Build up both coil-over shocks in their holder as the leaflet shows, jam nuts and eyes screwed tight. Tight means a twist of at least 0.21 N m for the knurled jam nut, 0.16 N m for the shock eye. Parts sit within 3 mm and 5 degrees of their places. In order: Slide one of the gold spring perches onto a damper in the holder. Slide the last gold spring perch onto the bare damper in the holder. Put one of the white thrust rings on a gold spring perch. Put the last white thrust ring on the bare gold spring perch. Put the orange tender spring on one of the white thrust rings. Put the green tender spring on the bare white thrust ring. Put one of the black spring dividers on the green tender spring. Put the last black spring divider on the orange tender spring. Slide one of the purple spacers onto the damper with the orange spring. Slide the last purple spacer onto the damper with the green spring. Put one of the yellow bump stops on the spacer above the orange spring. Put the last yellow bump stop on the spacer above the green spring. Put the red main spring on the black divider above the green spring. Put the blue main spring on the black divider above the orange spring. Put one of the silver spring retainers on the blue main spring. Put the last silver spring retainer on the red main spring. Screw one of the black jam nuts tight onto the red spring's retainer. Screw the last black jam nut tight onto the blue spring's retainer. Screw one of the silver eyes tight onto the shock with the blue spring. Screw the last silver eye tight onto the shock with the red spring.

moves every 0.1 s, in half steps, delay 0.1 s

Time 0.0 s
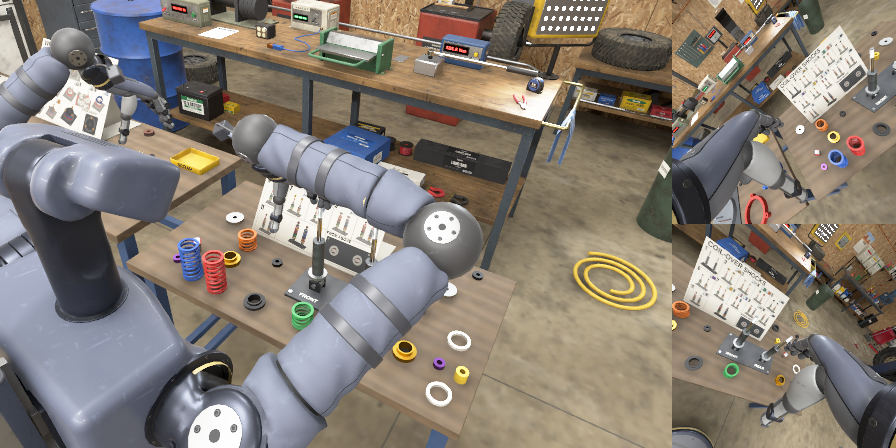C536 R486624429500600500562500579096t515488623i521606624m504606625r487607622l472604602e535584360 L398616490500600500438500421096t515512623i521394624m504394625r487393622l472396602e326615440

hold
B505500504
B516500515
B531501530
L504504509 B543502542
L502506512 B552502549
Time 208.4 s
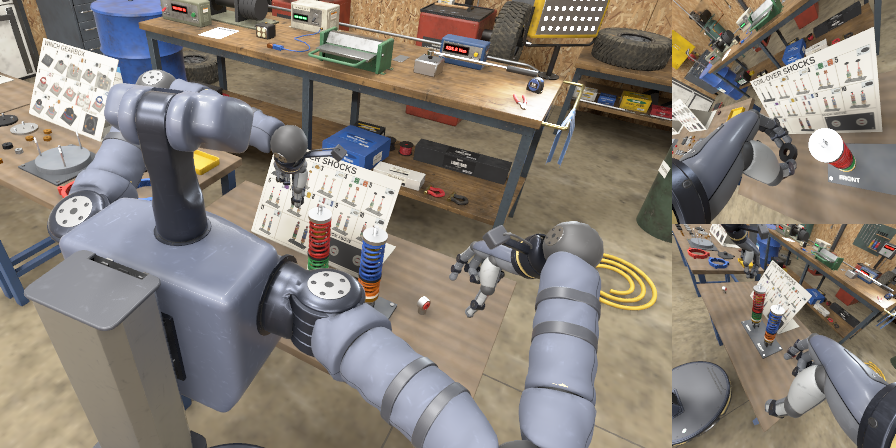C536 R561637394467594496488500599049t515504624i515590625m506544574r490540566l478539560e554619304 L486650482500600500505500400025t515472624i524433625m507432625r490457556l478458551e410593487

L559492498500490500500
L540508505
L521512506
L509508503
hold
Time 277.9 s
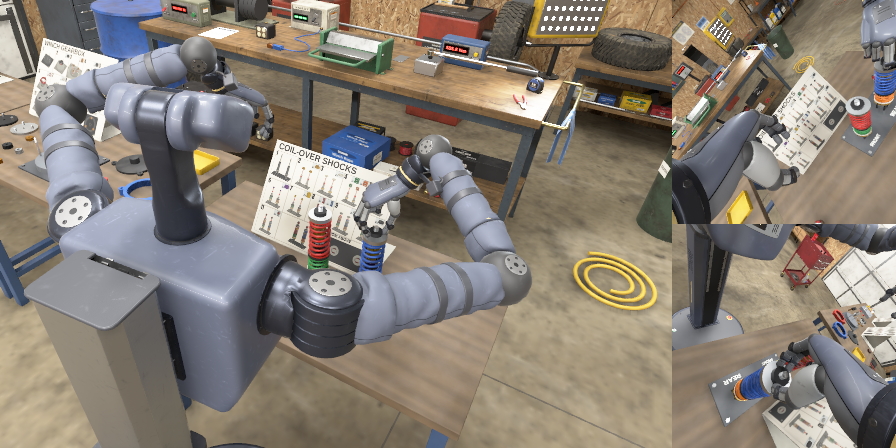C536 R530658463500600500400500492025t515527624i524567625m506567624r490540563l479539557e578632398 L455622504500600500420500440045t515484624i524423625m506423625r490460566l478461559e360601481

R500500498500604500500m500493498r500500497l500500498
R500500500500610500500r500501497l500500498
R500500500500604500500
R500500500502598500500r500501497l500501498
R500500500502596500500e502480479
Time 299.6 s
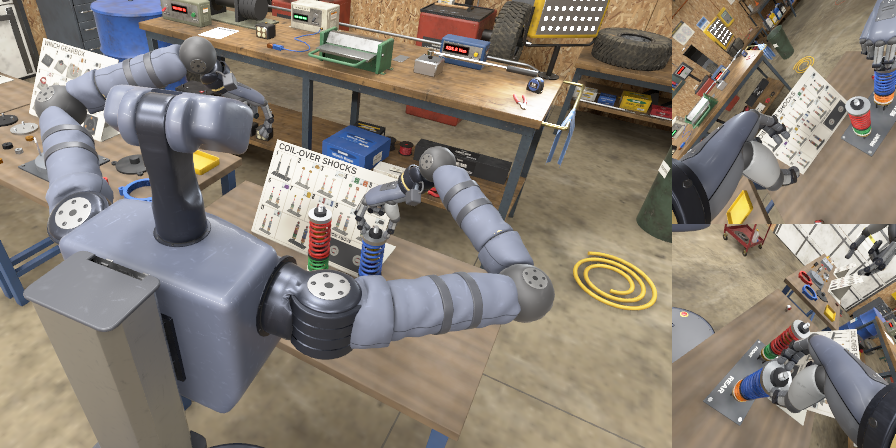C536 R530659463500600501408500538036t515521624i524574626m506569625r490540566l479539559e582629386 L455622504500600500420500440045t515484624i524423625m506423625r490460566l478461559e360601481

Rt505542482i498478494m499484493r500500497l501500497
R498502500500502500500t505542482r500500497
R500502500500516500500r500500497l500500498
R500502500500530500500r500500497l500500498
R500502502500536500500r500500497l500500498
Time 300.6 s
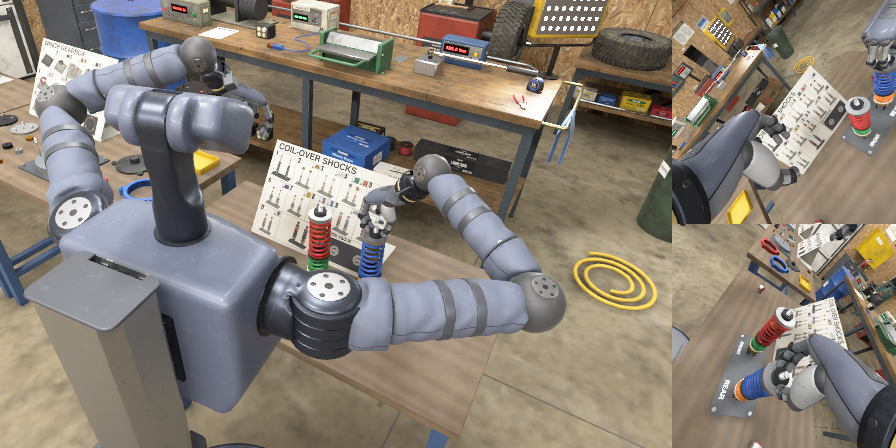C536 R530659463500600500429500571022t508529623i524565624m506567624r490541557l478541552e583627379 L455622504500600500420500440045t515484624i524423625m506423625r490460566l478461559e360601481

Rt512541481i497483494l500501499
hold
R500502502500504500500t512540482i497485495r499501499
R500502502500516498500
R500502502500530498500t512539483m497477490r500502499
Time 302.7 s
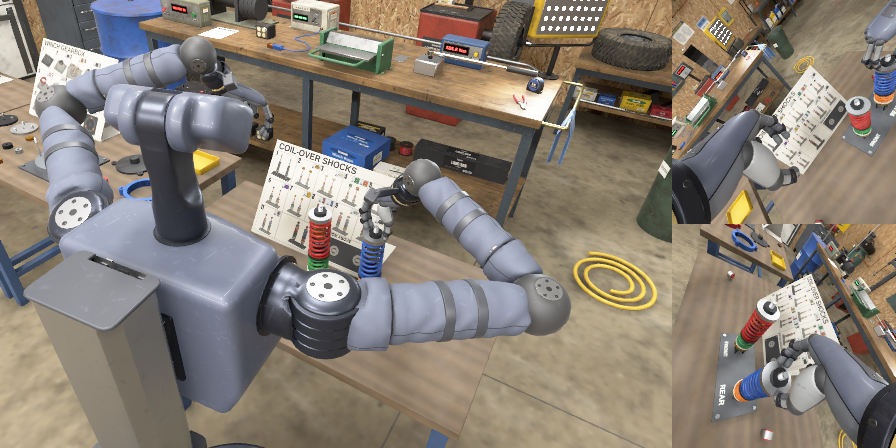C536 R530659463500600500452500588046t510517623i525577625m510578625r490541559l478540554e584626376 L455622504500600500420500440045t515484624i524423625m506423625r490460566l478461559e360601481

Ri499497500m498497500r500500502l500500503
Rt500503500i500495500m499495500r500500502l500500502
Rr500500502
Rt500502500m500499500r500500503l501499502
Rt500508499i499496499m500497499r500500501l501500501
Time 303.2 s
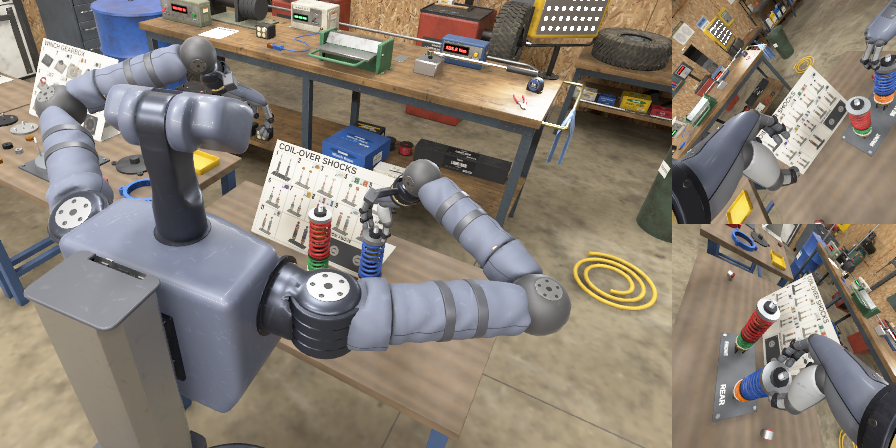C536 R530659463500600500452500588047t515516624i524577626m506578625r490541563l478540558e584626376 L455622504500600500420500440045t515484624i524423625m506423625r490460566l478461559e360601481

R502500500t501512499i499494499m500495499r500500497l501500497
R511496504t501509499r500500497l501500497
R522492510t500505499i500498500m500497499r500500497
R542496517t499502500i500499500m500498500r500500497l500500498
R558508520t499493501i500503501m500502501r500500504l500500503
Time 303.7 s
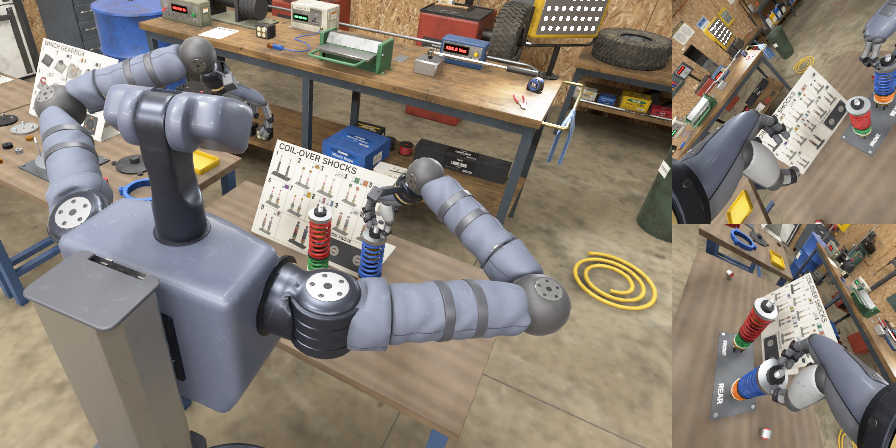C536 R532658464500600500452500588033t516525623i523572625m506574624r490541562l479539556e584626376 L455622504500600500420500440045t515484624i524423625m506423625r490460566l478461559e360601481

R566536515500498500500l500500504
R564562507500496500500
R559582500500494500500
R554590494500492498500r500500501e500520478
R552594493500492498500e499518484
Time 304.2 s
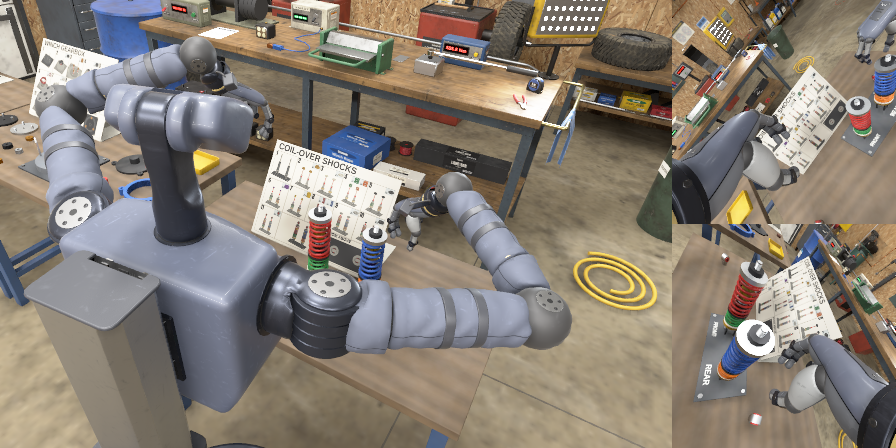C536 R549670468500600500449500586042t515519624i523575626m506575625r490540565l479539559e584630372 L455622504500600500420500440045t515484624i524423625m506423625r490460566l478461559e360601481

R550594493500492500500e498524490
R550596493500492500500e497528496
R548592495502494500500e496528503
R542584497502496500500e496524503
R534574498500496500500
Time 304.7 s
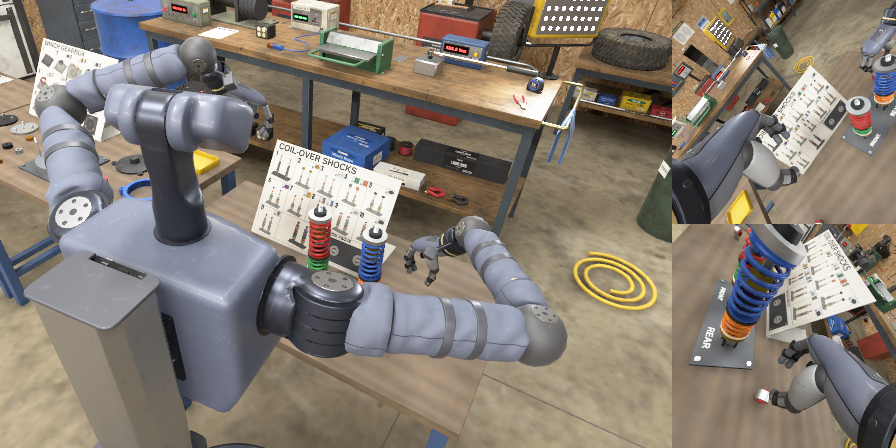C536 R563697466500600500443500582042t515518624i523575626m506576625r490540566l479539560e583637370 L455622504500600500420500440045t515484624i524423625m506423625r490460566l478461559e360601481

R522554498
R510532500
R504514501
hold
hold
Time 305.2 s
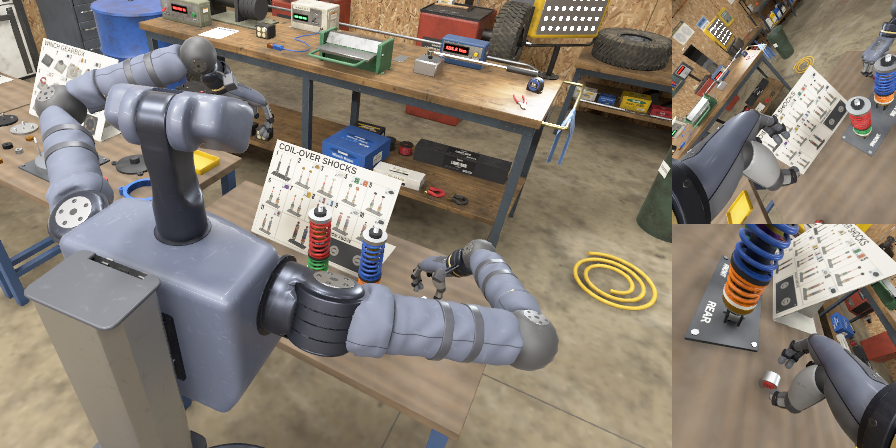C536 R568710466500600500442500581042t515518624i523575626m506576625r490540566l479539560e582641372 L455622504500600500420500440045t515484624i524423625m506423625r490460566l478461559e360601481

hold
hold
R500508500
R498518498
R498528498500498500500
R500530500t500504500i500495500m500496500
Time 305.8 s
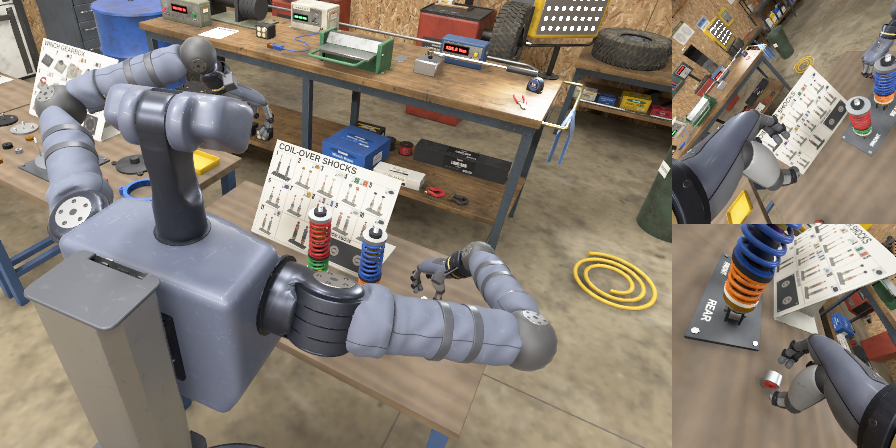C536 R568711466500600500442500581042t515518624i523575626m506576625r490540566l479539560e582642372 L455622504500600500420500440045t515484624i524423625m506423625r490460566l478461559e360601481

R500528500t500505500i500494500m500495500
R500522500502500500500t500505500i500494500m500495500
R500512500t500504500m500496500
Rt500503499i500497499m500498499
Rt500502500i500499500m500498500
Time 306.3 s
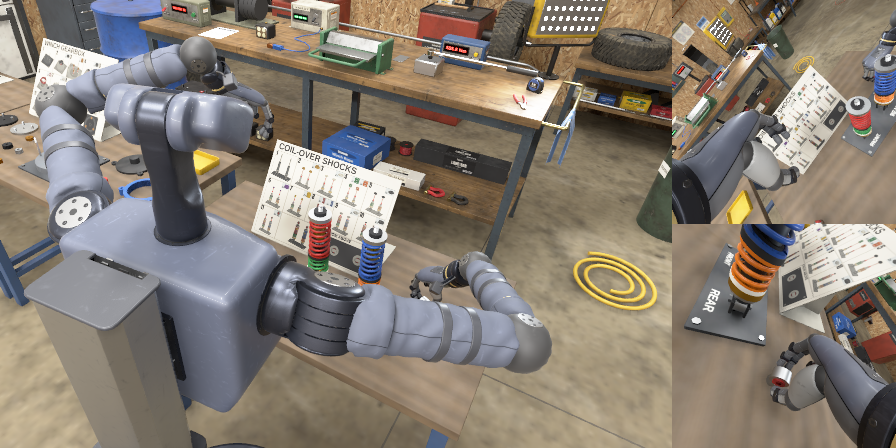C536 R568718466500600500441500581031t515524624i523569626m506570625r490540566l479539560e581645373 L455622504500600500420500440045t515484624i524423625m506423625r490460566l478461559e360601481

R498500500t500503500i500497500m500498500r500500499
Rt500501500m500498500r499500500
Rt500504500i500494500m500495500
Ri500494500
Rt500504500i500499499m500495500
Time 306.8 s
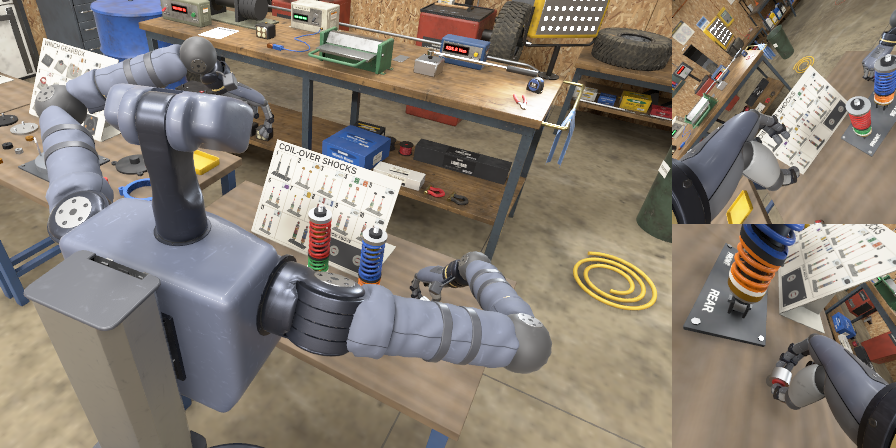C536 R568718466500600501441500581023t515527624i523564626m506566625r490540566l479539560e581645373 L455622504500600500420500440045t515484624i524423625m506423625r490460566l478461559e360601481

Rt500501500i500498499m500499500r501500500
Rt501506499i500495499m500498499r501500499l500500499
Rt501511497i499492498m500496498r500500497l500500497
Rt501515495i499491497m500494497
Rr500500497l501501497
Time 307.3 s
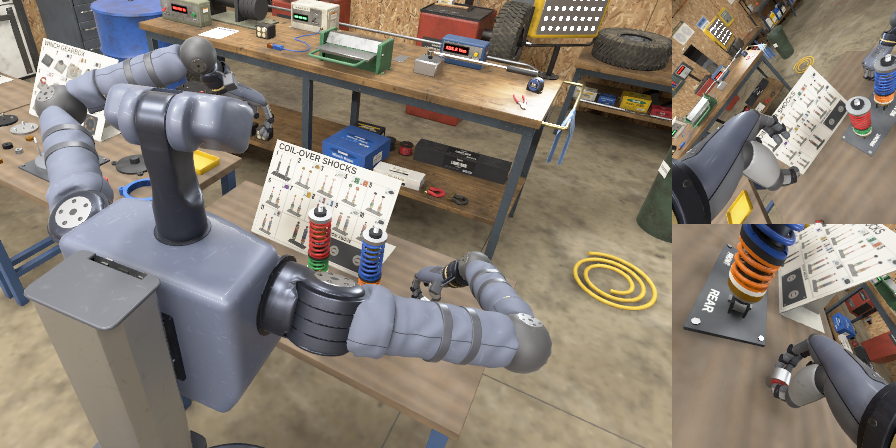C536 R568718466500600501441500581019t515528624i524562626m506563625r490540565l479539558e581645373 L455622504500600500420500440045t515484624i524423625m506423625r490460566l478461559e360601481

Rt502514496i499491498m499494498r500500497
Rl501501498
Rr500500497l500500498
R500498500
R500488500500502500500i498491497r500501497l500500498
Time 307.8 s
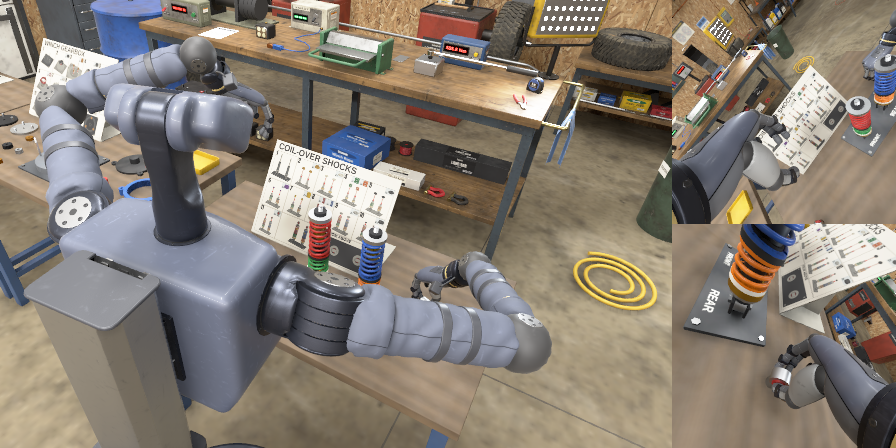C536 R568718466500600500441500581018t515529624i524562626m506562625r490540560l479540554e581645373 L455622504500600500420500440045t515484624i524423625m506423625r490460566l478461559e360601481

R500474498500504500500
R499454496500510498500
R497434492500516498500r500501498l500501498
R490416488500524500500e508458466
R485404482500530500500e507454458
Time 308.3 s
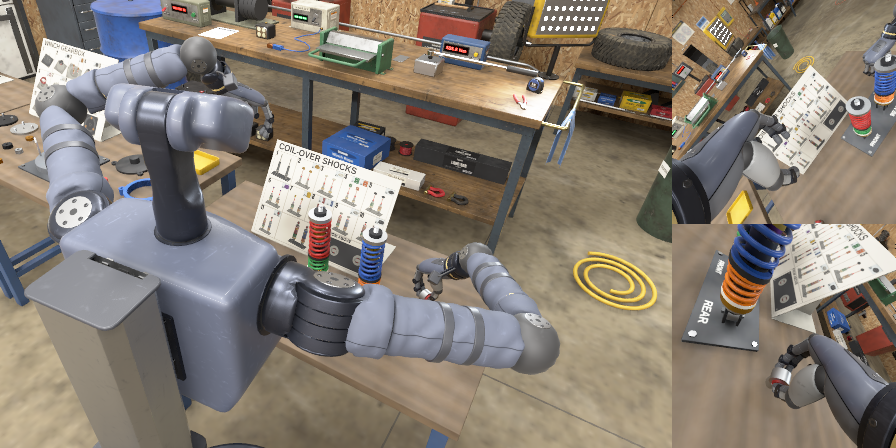C536 R568708465501600500447500585018t515529624i524562626m506562625r490541557l479541552e583640369 L455622504500600500420500440045t515484624i524423625m506423625r490460566l478461559e360601481

R478402478500534500500r499502499l500501500e504458453
R475406476500536502500
R474410478498538502500
R472414481498538500500
R471416483500538500500
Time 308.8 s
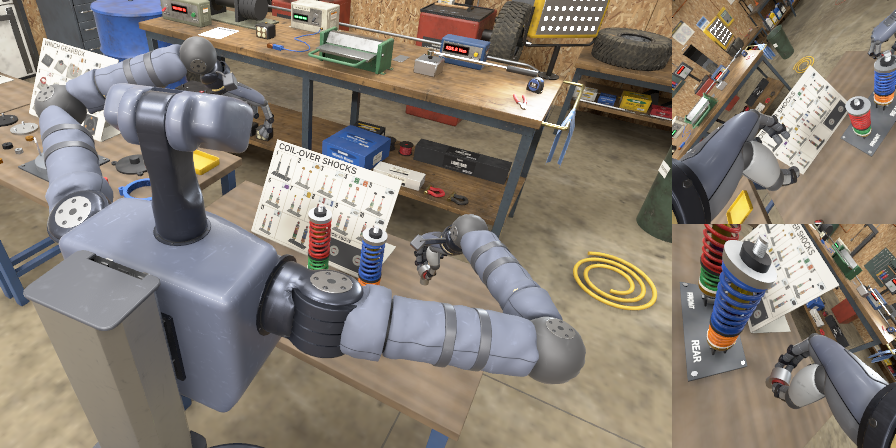C536 R562682459501600500477500597018t515529624i524562626m506562625r490543556l478542551e583630358 L455622504500600500420500440045t515484624i524423625m506423625r490460566l478461559e360601481

R467418484500538502500
R463418484498538502500
R459418487498538500500
R452418494500538500500
R445420502500538500500e502472571
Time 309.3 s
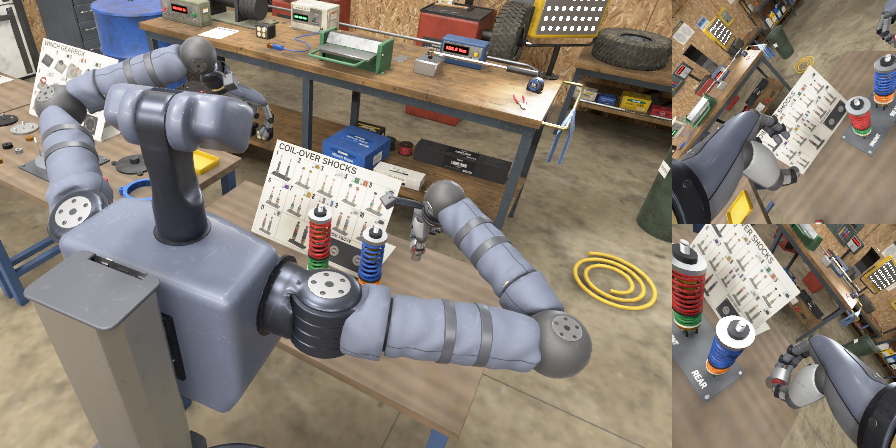C536 R552659454501600500513500599018t515529624i524561626m506562625r490543556l478542551e584626359 L455622504500600500420500440045t515484624i524423625m506423625r490460566l478461559e360601481

R435426512498536500500e497460598
R427436523498532500500
R431460535498524500500
R442486541498518500500
R463506531498512500500
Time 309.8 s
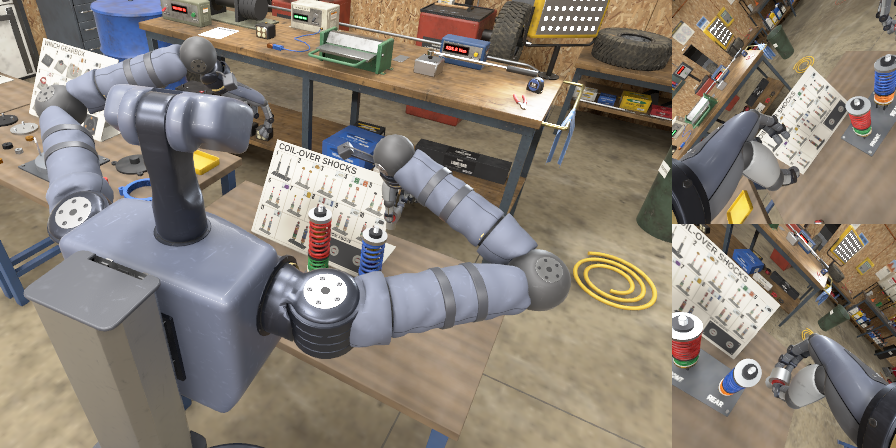C536 R535641459501600500544499590018t515529624i524561626m506562625r490543556l478542551e582617384 L455622504500600500420500440045t515484624i524423625m506423625r490460566l478461559e360601481

R481514518500506500500
hold
R500502500
hold
hold
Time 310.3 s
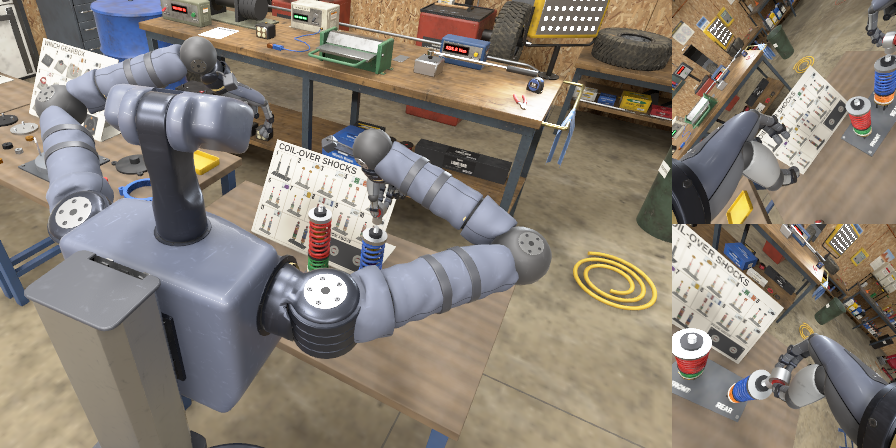C536 R530643463501600500549500587018t515529624i524561626m506562625r490543556l478542551e579616394 L455622504500600500420500440045t515484624i524423625m506423625r490460566l478461559e360601481

hold
R500502500502500500500
R500506500504500497500
R500512500504498497500
R500514500504498497500
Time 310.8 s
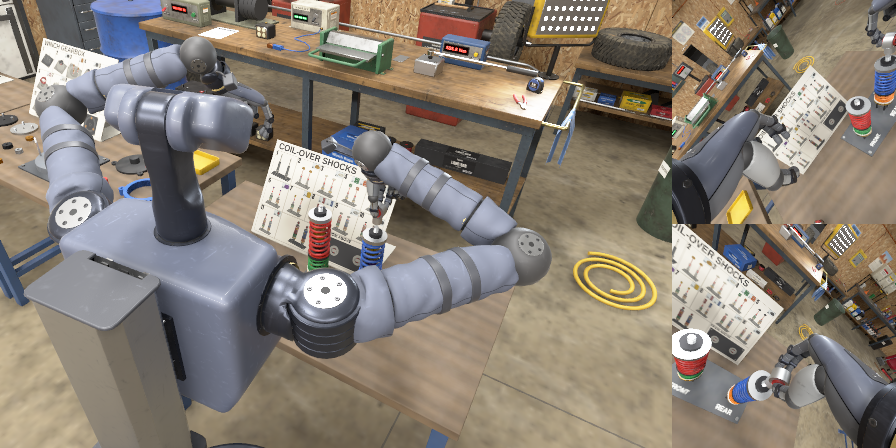C536 R530644464502600501549498587018t515529624i524561626m506562625r490543556l478542551e579616393 L455622504500600500420500440045t515484624i524423625m506423625r490460566l478461559e360601481

R500516500
R500514500
R500512500
R498512498
hold
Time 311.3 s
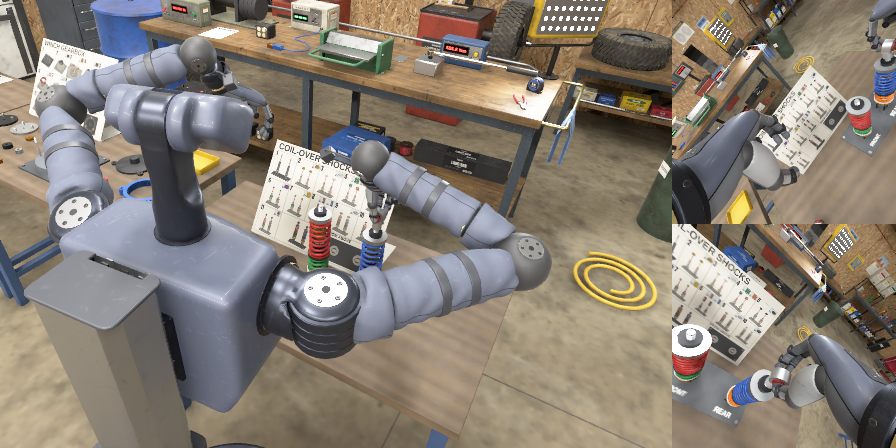C536 R530648464503600503548496588018t515529624i524561626m506562625r490543556l478542551e580618393 L455622504500600500420500440045t515484624i524423625m506423625r490460566l478461559e360601481

R500502500
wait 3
Rt501507498i499495498m500497499
Rt500501500i500500501m500499500
Rt500499500i500501500m500502500
Rt500497500i500503500m500503500
Rt500496500i500504499m500504500
R500500502t500492500i500510499m500508500r500499502l500499501
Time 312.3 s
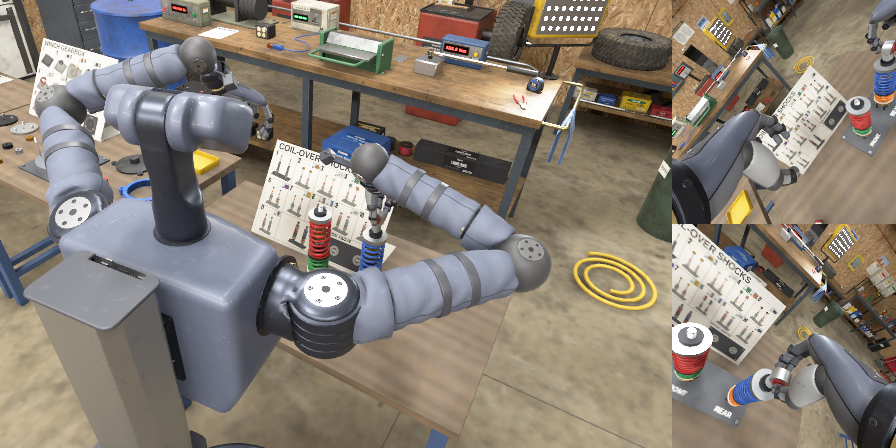C536 R530649464503600503548496588022t514527624i524564626m506564625r490543556l478542551e580619393 L455622504500600500420500440045t515484624i524423625m506423625r490460566l478461559e360601481

Rt500487500i500515499m500514500r501496504l501498505
Rt501491500i500512500r500499505l500499503
Ri500506500r500499503l501499505
Rr500501504l501499504
hold
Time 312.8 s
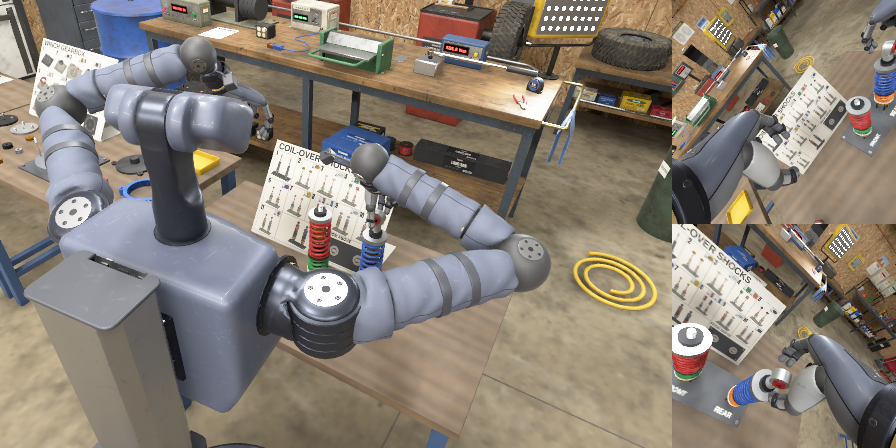C536 R530649464503600503548496588050t515515624i524579625m506579625r490541561l478540555e580619393 L455622504500600500420500440045t515484624i524423625m506423625r490460566l478461559e360601481

Rr500500503l500499502
hold
R503498504r500500502l500500501
R505498505498500502500r500500502
R505500505r500499501
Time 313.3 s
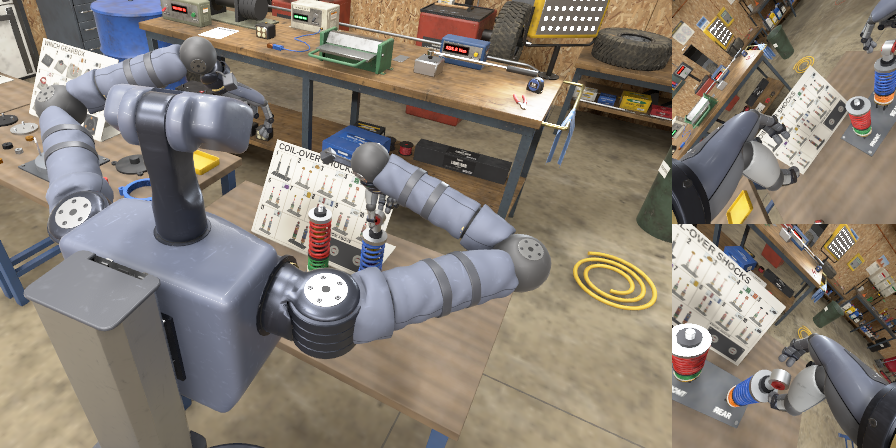C536 R530649465503600503548496588050t515514624i524579625m506579625r490541565l478539559e580619393 L455622504500600500420500440045t515484624i524423625m506423625r490460566l478461559e360601481

R505500505496500503500
R505498505
R503498506498500502500
R503498506498500502500
hold
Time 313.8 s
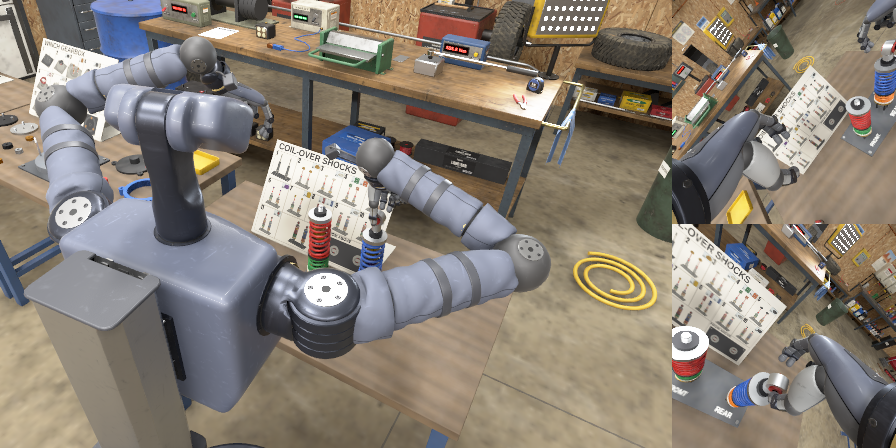C536 R531648466500600500548500588050t515514624i524579625m506579625r490540566l478539560e580619393 L455622504500600500420500440045t515484624i524423625m506423625r490460566l478461559e360601481

hold
R500500500
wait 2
R494500511
R488500523
R493500530
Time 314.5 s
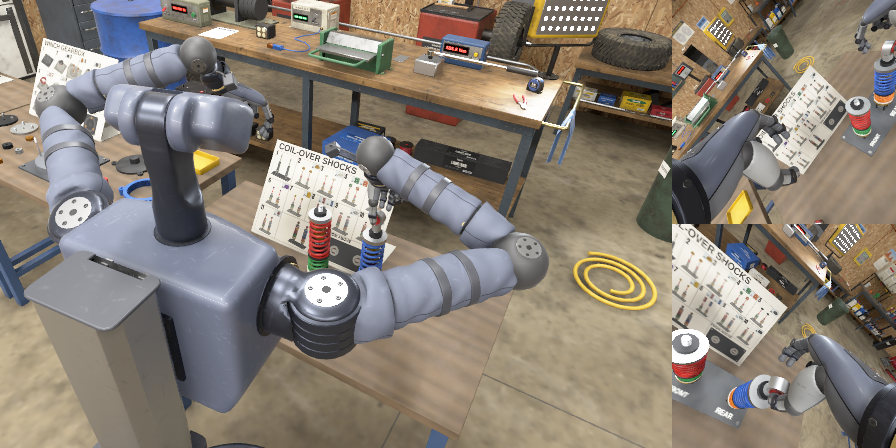C536 R531648468500600500548500588053t514512624i524579625m506579625r490540566l478539560e579619394 L455622504500600500420500440045t515484624i524423625m506423625r490460566l478461559e360601481

R501500530
R511500528t501507500
R520500523t500508500
R530500511t499510500e505494485
R532502498t497507500e510500476
